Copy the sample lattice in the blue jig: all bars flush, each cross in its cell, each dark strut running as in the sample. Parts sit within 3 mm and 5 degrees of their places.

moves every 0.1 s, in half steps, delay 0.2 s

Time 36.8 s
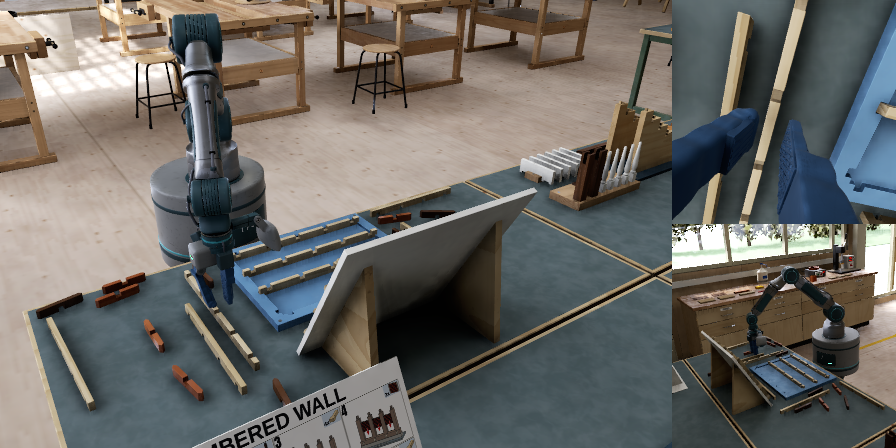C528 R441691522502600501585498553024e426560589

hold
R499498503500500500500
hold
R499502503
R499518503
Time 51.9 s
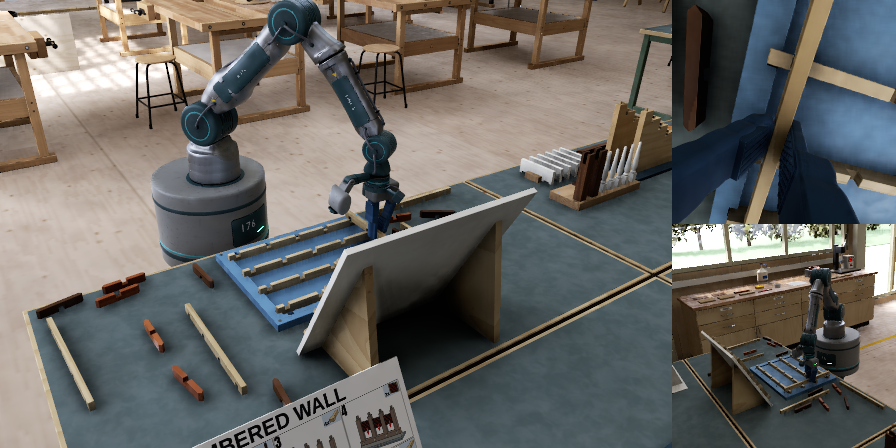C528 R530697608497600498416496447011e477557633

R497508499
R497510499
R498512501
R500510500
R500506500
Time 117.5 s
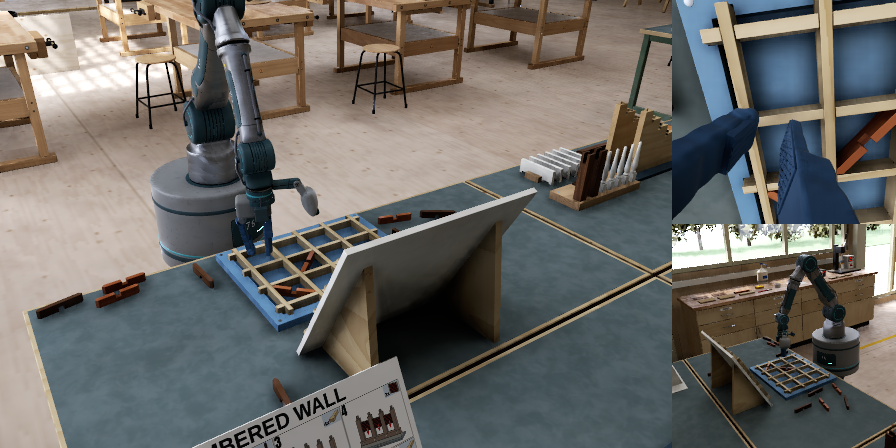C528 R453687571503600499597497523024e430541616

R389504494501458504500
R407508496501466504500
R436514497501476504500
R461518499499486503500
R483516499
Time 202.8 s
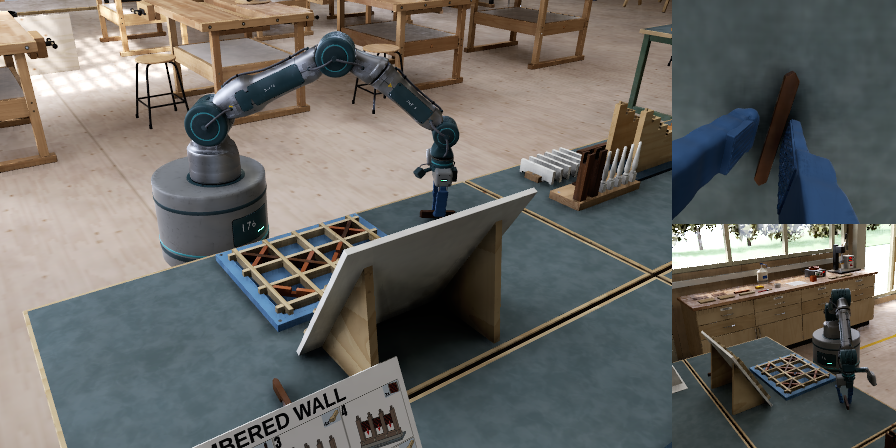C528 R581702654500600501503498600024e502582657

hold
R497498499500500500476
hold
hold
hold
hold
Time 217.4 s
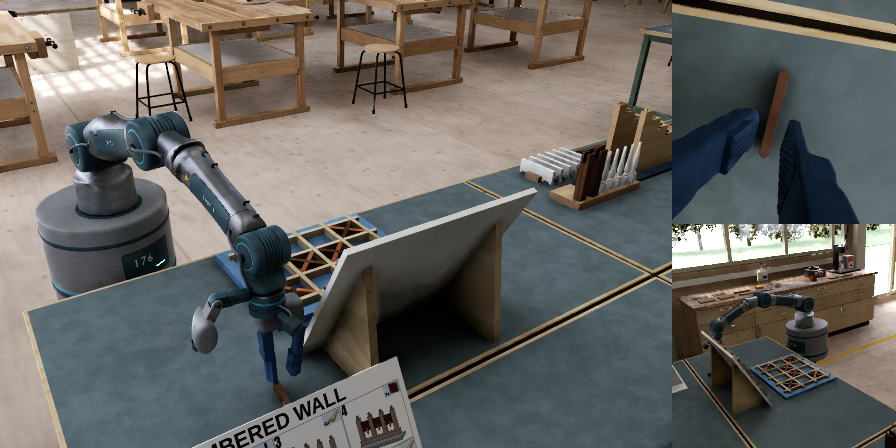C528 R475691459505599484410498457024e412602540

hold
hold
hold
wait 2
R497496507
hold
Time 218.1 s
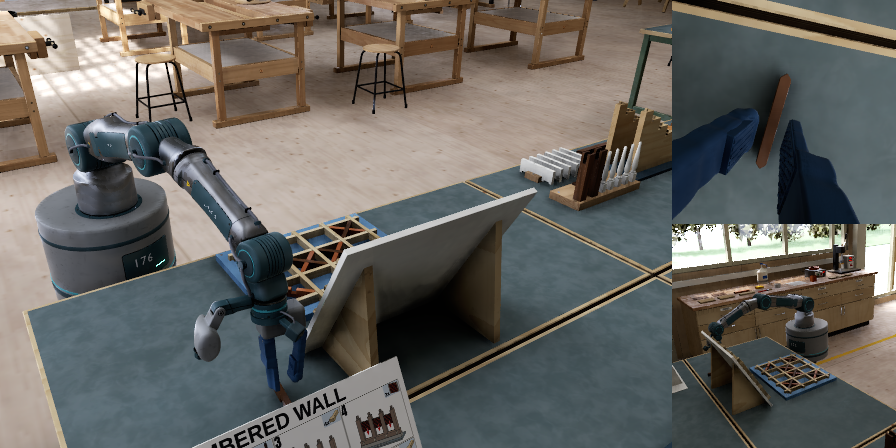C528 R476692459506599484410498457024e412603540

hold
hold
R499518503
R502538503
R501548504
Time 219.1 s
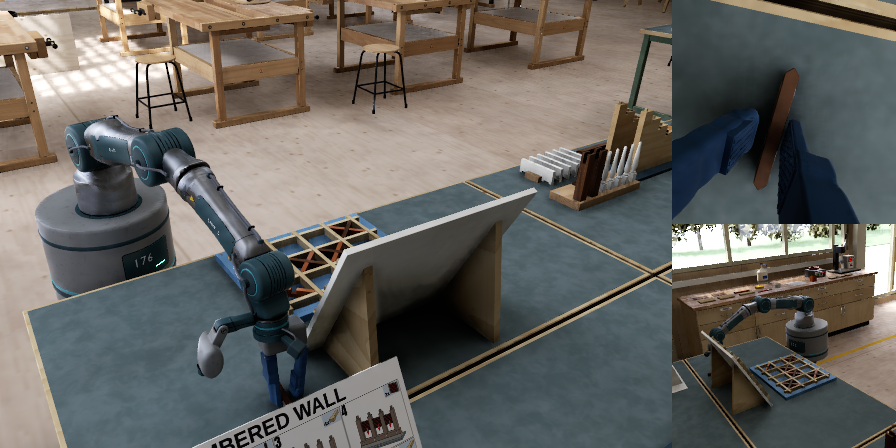C528 R476702460506599484410498457024e413609539

R498498504500500500476
hold
hold
hold
hold
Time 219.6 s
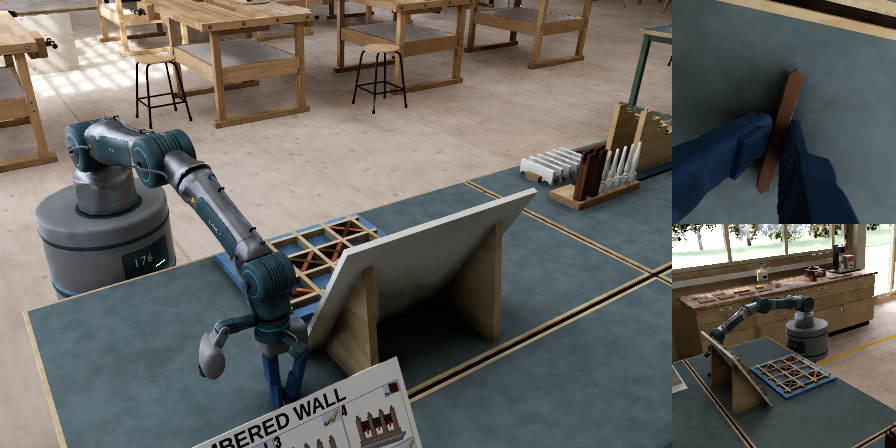C528 R477702460506599484410498457011e413609539

hold
R498472504
R498448504
R493430512500502500500
R488434525500504500500
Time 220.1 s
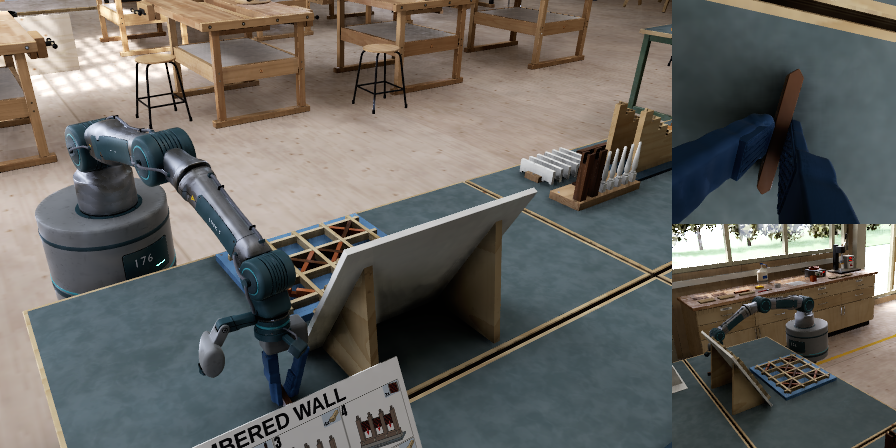C528 R476696460506599484410498457011e413606540

R477444556500512500500
R462462589501520502500
R463480615501524502500
R473490627503528501500
R488496632503528501500
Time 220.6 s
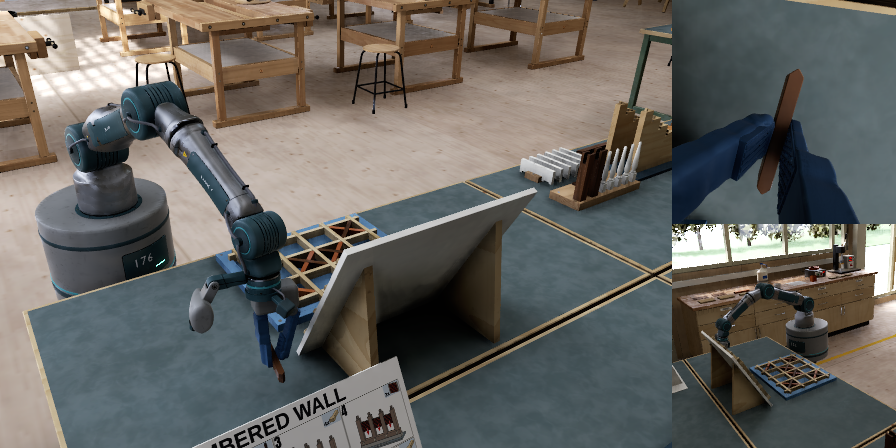C528 R470686476504598483405499469011e409580550

R499498634504528502500
R511498634502528503500
R519498631501530502500
R525498630500530500500
R525498630500528500500
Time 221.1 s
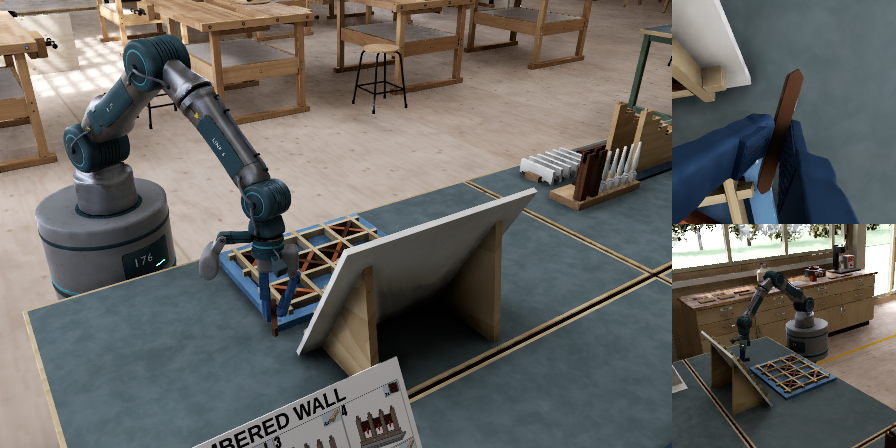C528 R470686510499599483400498495011e410564567

R524498625501526502500
R521500617503526501500
R517504599503522501500
R510510577500516500500
R506518542500510500500
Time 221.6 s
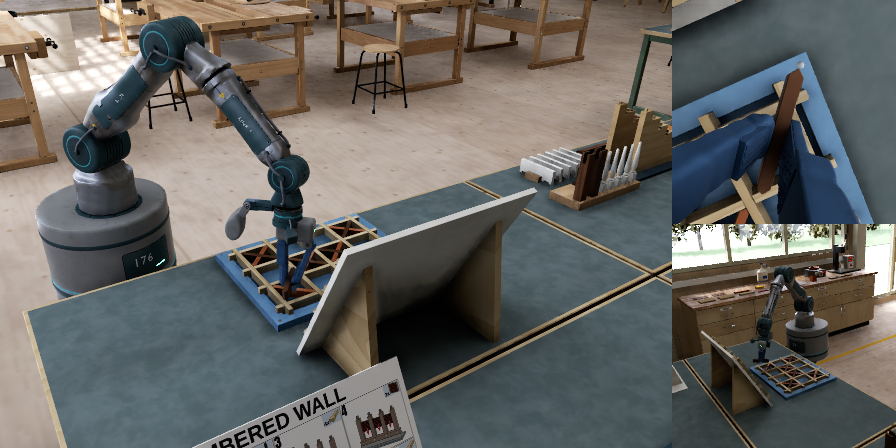C528 R476687543495598483402498520011e415559582

R500526514
R498518501
hold
hold
hold
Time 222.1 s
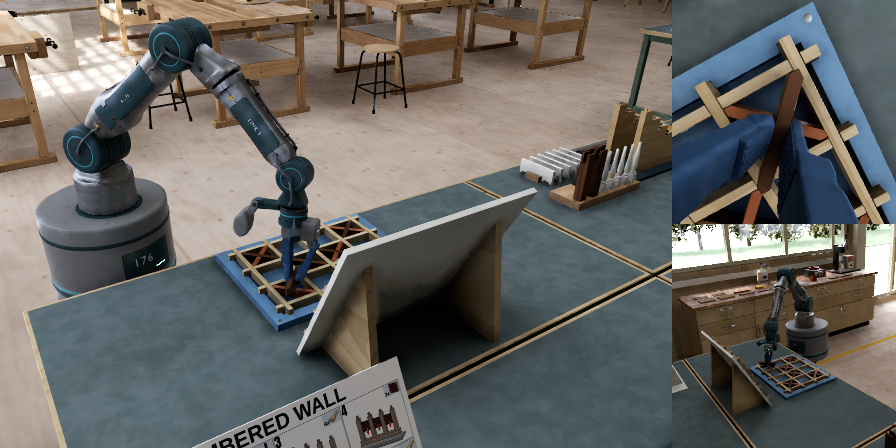C528 R477691546494598484403498523011e417561584

R499498498
hold
R498498497
R497498495
hold
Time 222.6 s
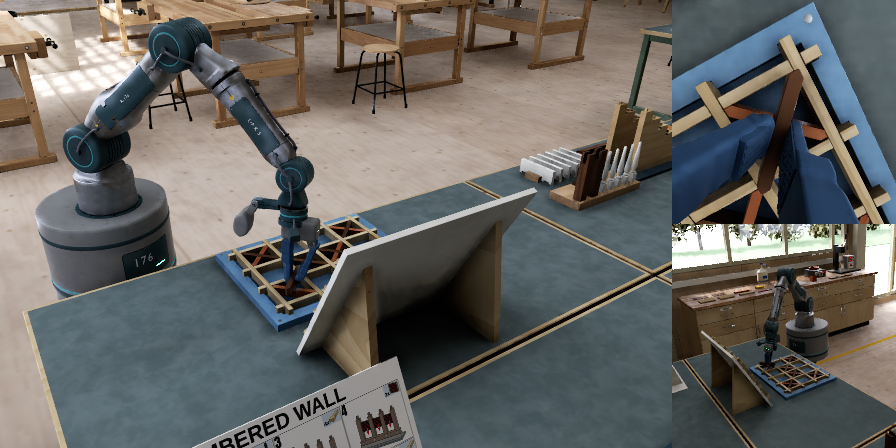C528 R477691546494598483403498523011e417561584

hold
R498498501
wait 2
R498502501502500503500
R499506503502500506500
R498510501
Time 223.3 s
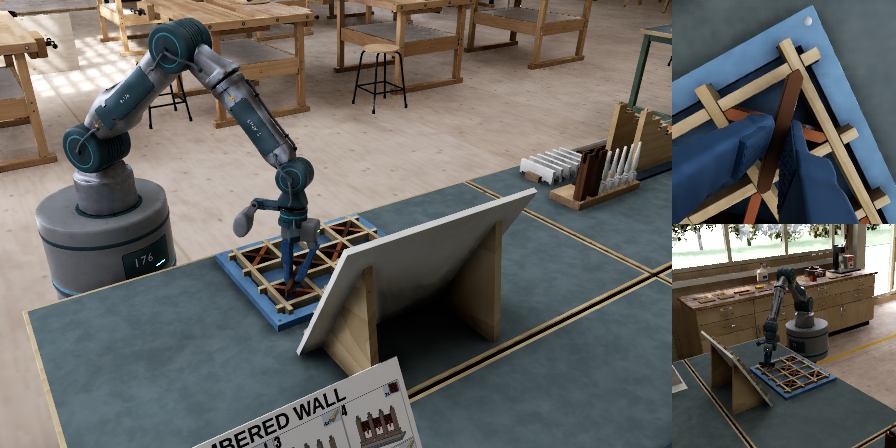C528 R477692545494598484403497523011e418562584

R498508501
R496508501
R497510499
R498510501
R498510501
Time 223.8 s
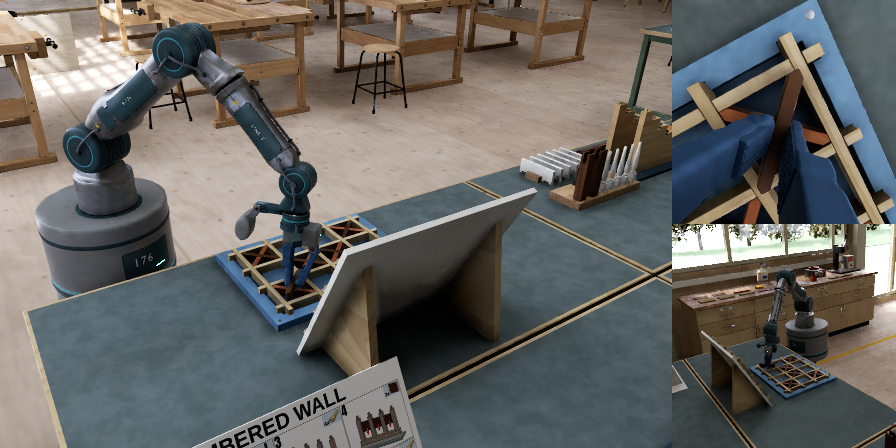C528 R477695546492598484403495522011e420564583

R498508501
hold
R500498500
R497498499
hold
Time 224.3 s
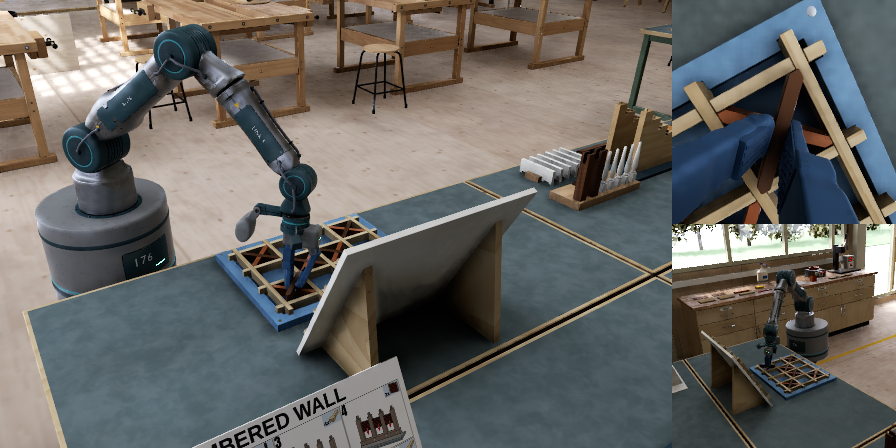C528 R477695546491598484403495522011e420565583

hold
hold
hold
R497498499500500500515
R497498499500500500505
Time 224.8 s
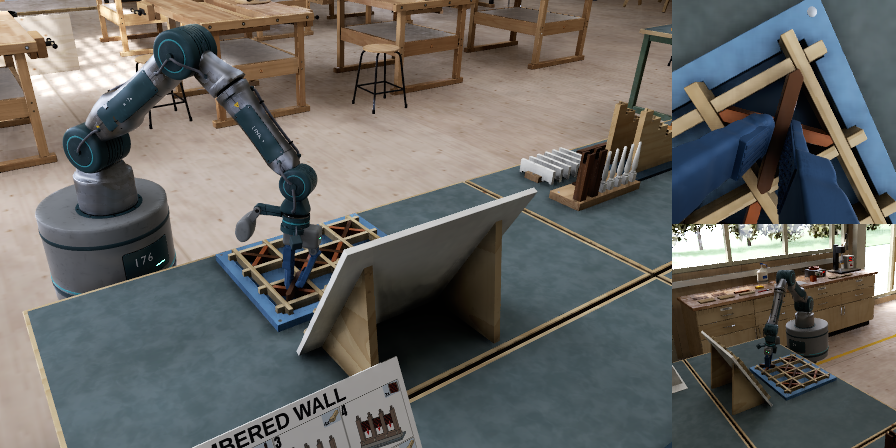C528 R477695546492598484403495522011e420564583

hold
hold
hold
R497496499
R496492501
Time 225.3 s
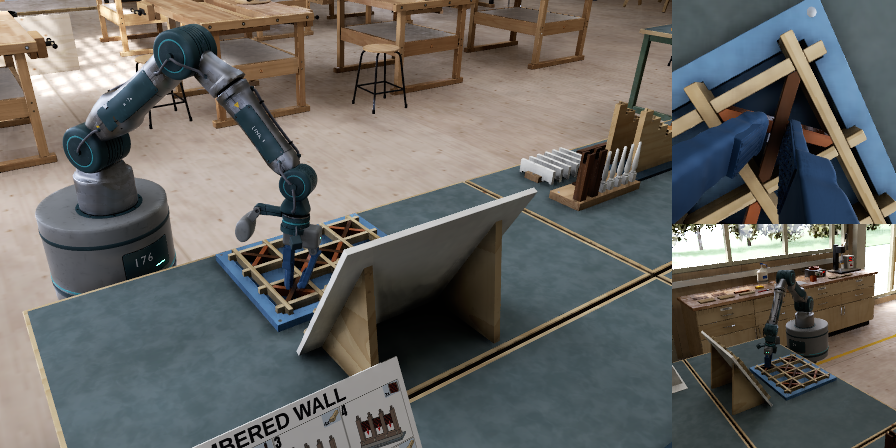C528 R477695546492598484403495523016e420564583

R496486501
R496484501
R498486501502500499500
R502486499505500497500
R503486498507500496500
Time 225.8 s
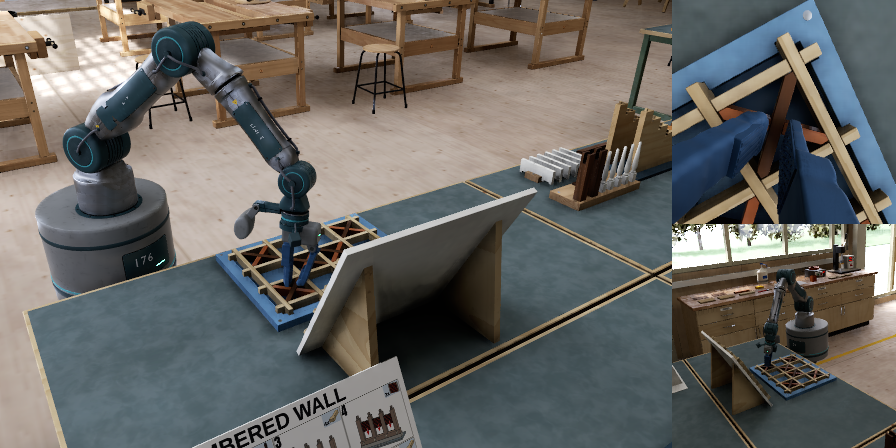C528 R476693546492598485403495523016e419563583

R502486499507500496500
R504492499511500495500
R509498499516500492500
R509502496520500490500
R508502497515500490500
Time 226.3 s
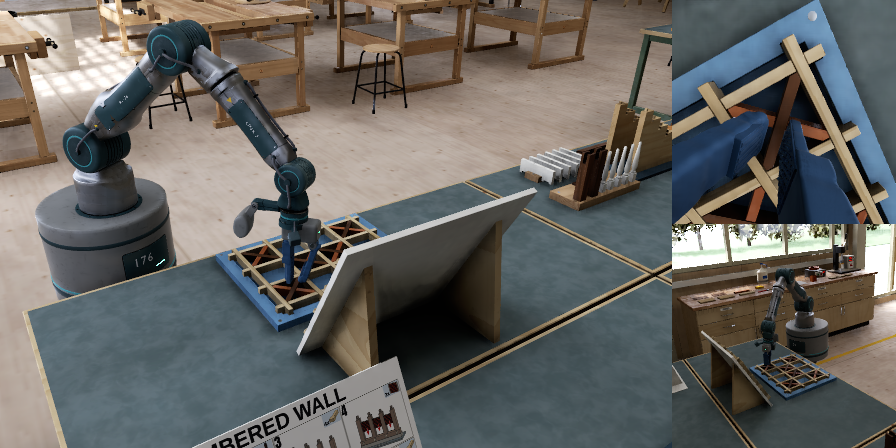C528 R478691545496600493403498522016e417562581

R502504499
R498508501
R499510503
R498510501
R498510501
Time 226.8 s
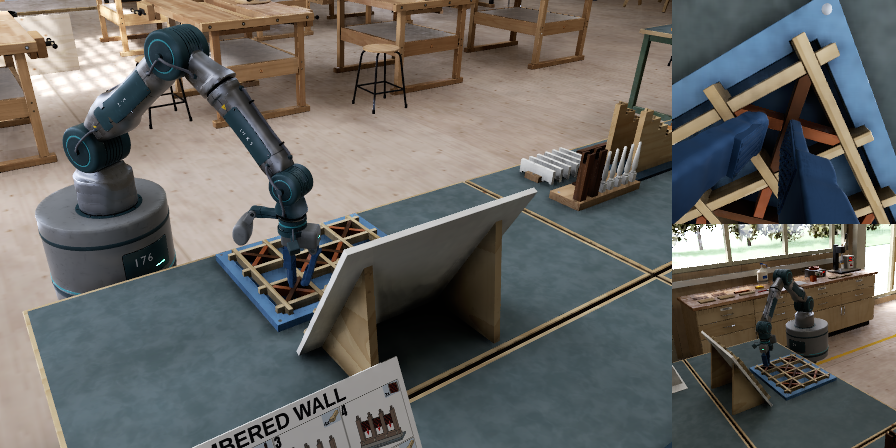C528 R479693545500600500402500522016e417564578

R496510501
R498508501
R498504501
hold
hold
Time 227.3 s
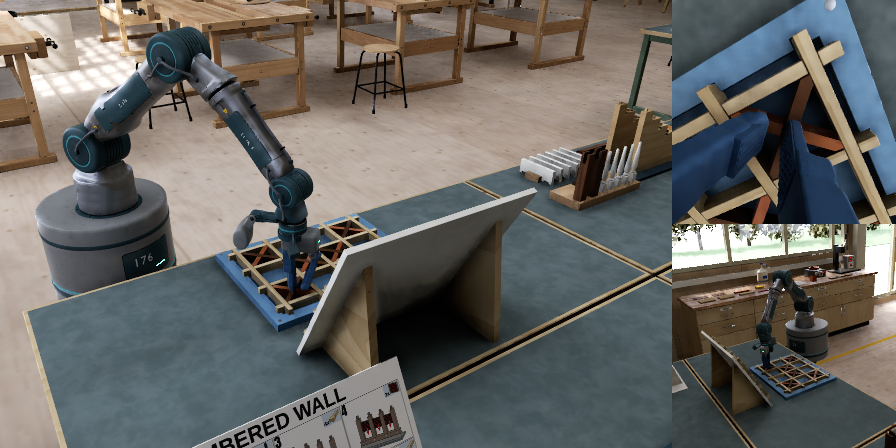C528 R479695545500600500402500522016e418565577

R498482501
R498456501500500500534
R495420503
R489396505
R479382511
R466384517
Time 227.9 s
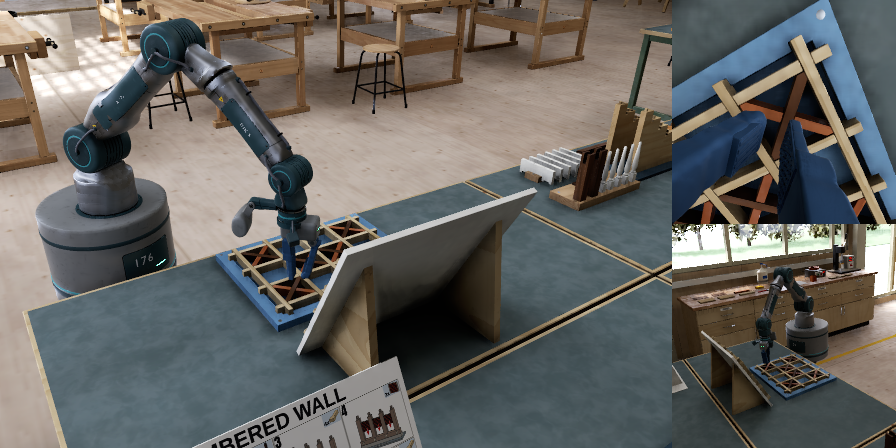C528 R478678546500600500402500522049e412557581

R446398528
R430418536
R427446538
R435470535
R449488528
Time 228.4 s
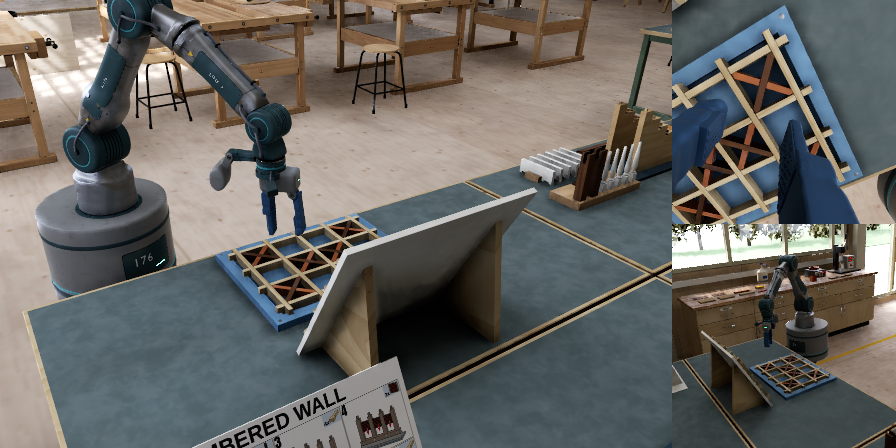C528 R465658553501600500402501522050e393541590

R464494518
R480498510
hold
R498498501
hold
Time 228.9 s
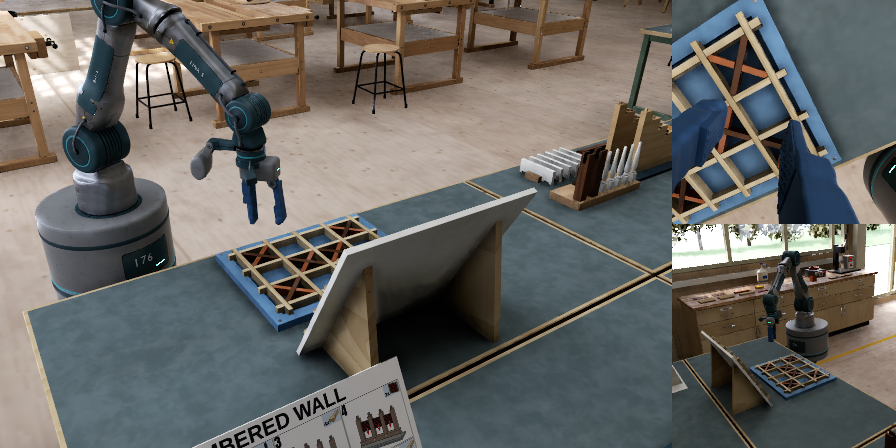C528 R457657557500600500402500522050e387538594

hold
hold
R497498502
R498498504
hold
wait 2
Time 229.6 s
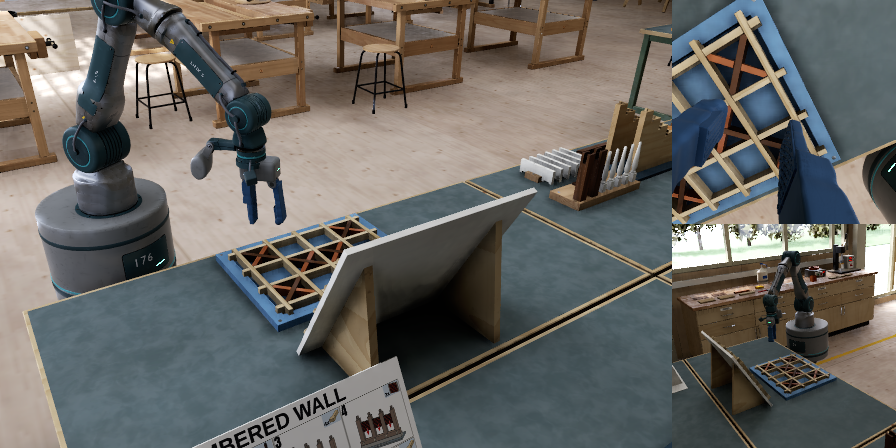C528 R457657557500600500402500522050e387538594

hold
hold
hold
hold
hold
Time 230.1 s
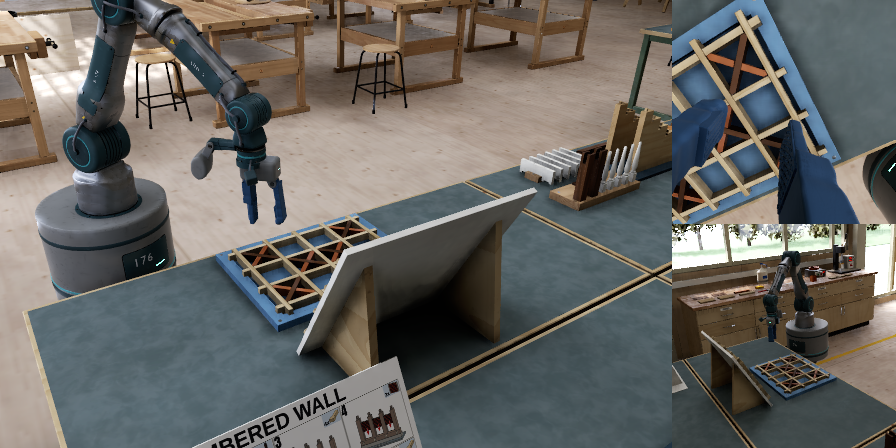C528 R457657557500600500402500522050e387538594

hold
hold
hold
hold
hold
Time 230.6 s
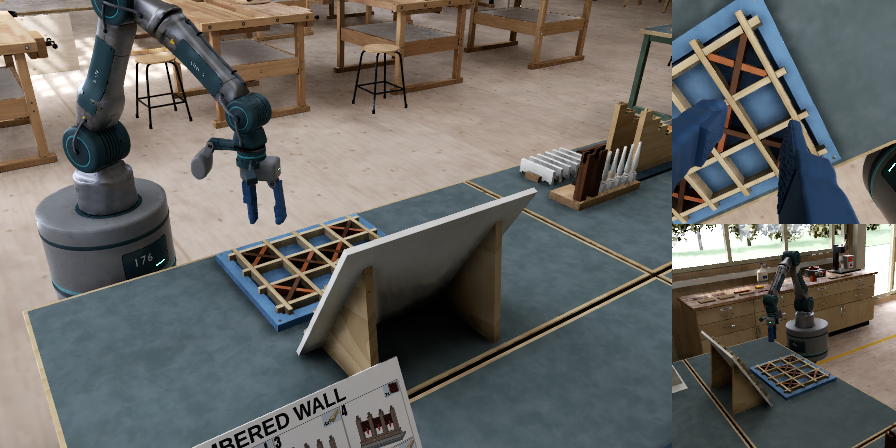C528 R457657557500600500402500522050e387538594

done
